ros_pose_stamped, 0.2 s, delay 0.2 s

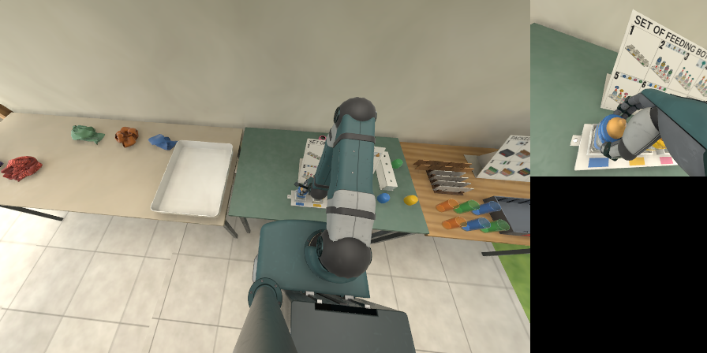R 418 0 129, -4 29 -96, 88 -45 -17, 52, tips 15 15 124, 24 81 125, 6 81 126. Base. Camera 4 178 1037, 46 4 -88, 9 -100 0
pose: {position: {x: 0.4176, y: -0.0004, z: 0.1295}, orientation: {x: -0.848, y: -0.509, z: -0.057, w: 0.134}}
gripper: {position: 0.0517}
thumb: {thumb_x: 0.0151, thumb_y: 0.0145, thumb_z: 0.1240}
index: {index_x: 0.0240, index_y: 0.0811, index_z: 0.1254}
middle: {middle_x: 0.0062, middle_y: 0.0813, middle_z: 0.1256}
base: {forward: 0.0000, left: 0.0000, turn_left: 0.000}

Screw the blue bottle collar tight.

pose: {position: {x: 0.4152, y: -0.0020, z: 0.1272}, orientation: {x: -0.900, y: -0.355, z: -0.187, w: 0.169}}
gripper: {position: 0.0525}
thumb: {thumb_x: 0.0154, thumb_y: 0.0135, thumb_z: 0.1240}
index: {index_x: 0.0240, index_y: 0.0827, index_z: 0.1255}
middle: {middle_x: 0.0064, middle_y: 0.0821, middle_z: 0.1256}
base: {forward: -0.0002, left: 0.0000, turn_left: 0.000}
